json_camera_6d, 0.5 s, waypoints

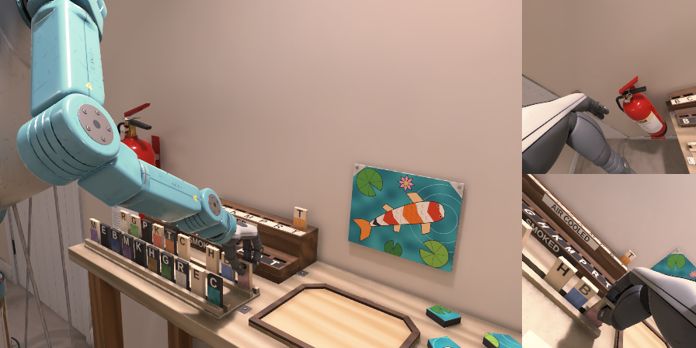R -36 200 926, 11 91 40, 63 -38 68, 5, tips 15 36 124, 21 56 125, 4 56 125. L -502 -262 1126, -3 97 26, -9 25 -96, 96, tips 15 12 123, 21 -106 124, 4 -106 125. Base. Camera 489, 3 -97 -26
{"right": {"position": [-0.036, 0.200, 0.926], "rotation": [-0.767, -0.181, 0.615, 0.632, -0.377, 0.677], "gripper": 0.005, "thumb": [0.015, 0.036, 0.124], "index": [0.021, 0.056, 0.125], "middle": [0.004, 0.056, 0.125]}, "left": {"position": [-0.502, -0.262, 1.126], "rotation": [0.996, 0.047, -0.077, -0.086, 0.252, -0.964], "gripper": 0.096, "thumb": [0.015, 0.012, 0.123], "index": [0.021, -0.106, 0.124], "middle": [0.004, -0.106, 0.125]}, "base": [0.000, 0.000, 0.000]}

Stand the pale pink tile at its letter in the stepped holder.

{"right": {"position": [-0.034, 0.130, 0.918], "rotation": [-0.767, -0.182, 0.615, 0.632, -0.378, 0.677], "gripper": 0.000, "thumb": [0.017, 0.052, 0.118], "index": [0.020, 0.045, 0.121], "middle": [0.005, 0.050, 0.122]}, "left": {"position": [-0.502, -0.263, 1.126], "rotation": [0.996, 0.047, -0.077, -0.086, 0.252, -0.964], "gripper": 0.096, "thumb": [0.015, 0.012, 0.123], "index": [0.021, -0.106, 0.124], "middle": [0.004, -0.106, 0.125]}, "base": [-0.001, 0.001, 0.000]}
